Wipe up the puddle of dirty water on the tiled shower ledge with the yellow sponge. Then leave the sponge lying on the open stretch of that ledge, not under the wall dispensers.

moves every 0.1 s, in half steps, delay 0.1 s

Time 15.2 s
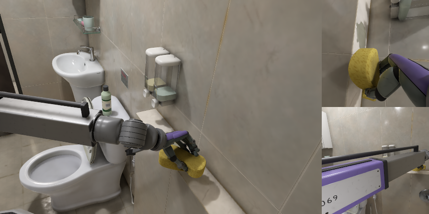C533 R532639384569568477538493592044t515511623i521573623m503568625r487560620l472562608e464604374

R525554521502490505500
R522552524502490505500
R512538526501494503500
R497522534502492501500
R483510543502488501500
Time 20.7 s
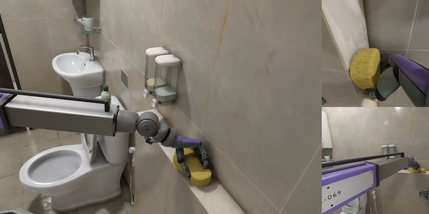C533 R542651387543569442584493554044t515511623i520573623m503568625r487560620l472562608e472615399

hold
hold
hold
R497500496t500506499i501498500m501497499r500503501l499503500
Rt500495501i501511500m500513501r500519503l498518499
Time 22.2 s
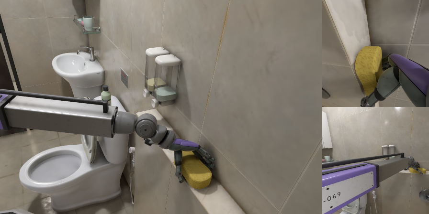C533 R540652383541568440586493550093t515490622i521603619m504602624r488603621l471602598e471616399

R503476512m500519492r499507497
R502460514498500499500m500519492r499508496
R498444513i500502499m499519492
R491436509500496500500i500500499r500507496
R473438500500488500500i500497501m498518494r500507496
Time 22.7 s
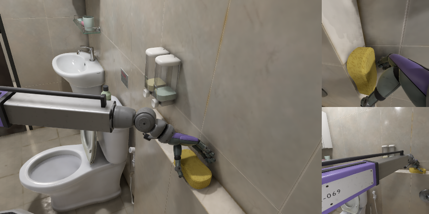C533 R538645384542568439586493551093t515490622i521606618m505606622r487606619l471602598e470611399

R453444491498480499500i500498502m498515495
R435452482498474499500m498509497r500498500
R426454477500472500500m500494503r500494503
R428460474502474501500m501486506
R441468480500478500500m501485506
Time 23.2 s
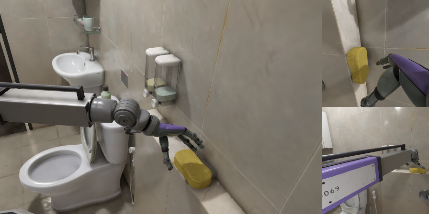C533 R525633381553568448574493566093t515490621i521603619m503618618r487608618l471602598e457600391

R458476486500482500500
R470482492500488500500r500499500
R484490497
R492494498
hold
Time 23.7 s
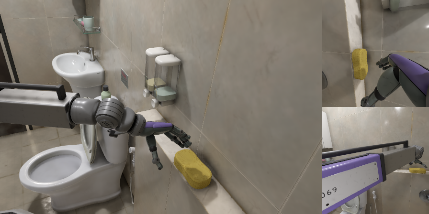C533 R517628378558568455566493574093t515490622i521603619m504606623r487605619l471602598e447596383

hold
hold
hold
hold
hold
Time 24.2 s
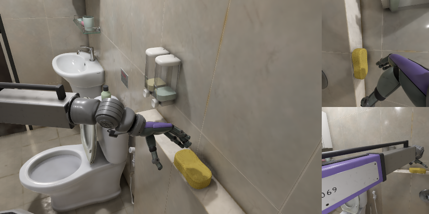C533 R517628378558568455567493574093t515490622i521603619m504606623r487605619l471602598e447596383

hold
hold
hold
hold
hold
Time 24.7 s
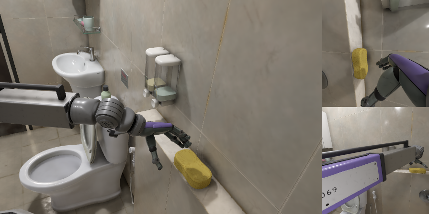C533 R517628378558568455567493574093t515490622i521603619m504606623r487605619l471602598e447596383

hold
hold
hold
hold
hold
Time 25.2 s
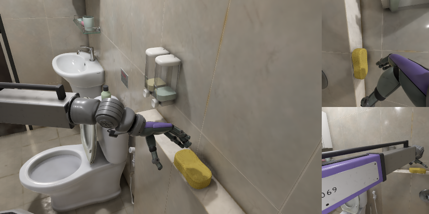C533 R517628378558568455567493574093t515490622i521603619m504606623r487605619l471602598e447596383

done
